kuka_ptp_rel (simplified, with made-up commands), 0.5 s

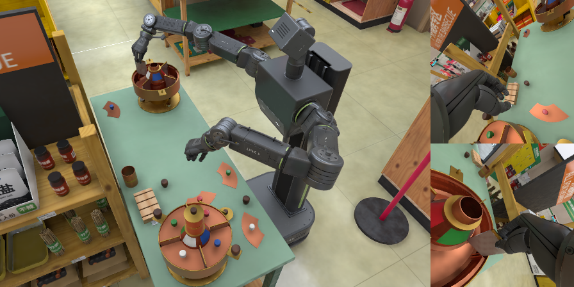R joints 106 68 -121 22 150 -78 -99, 486 -674 226, 23 -13 -97, 75 66 9, 0, tips 13 37 104, 19 45 105, 5 46 105, -9 36 47, -19 35 42. L joints 121 50 -106 108 104 -55 12, 509 121 313, 0 0 -100, -69 72 0, 10, tips 12 -28 104, 20 -51 105, 6 -51 105, -9 -34 56, -19 -34 49. Torso joints 666. Base. Camera 775 791 1170, -30 -61 -74, -90 44 1

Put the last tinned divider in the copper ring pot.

R: PTP_REL {A1 -2.70, A2 0.12, A3 1.16, A4 -0.06, A5 1.16, A6 0.95, A7 -1.05}
L: GRIP(10.5)
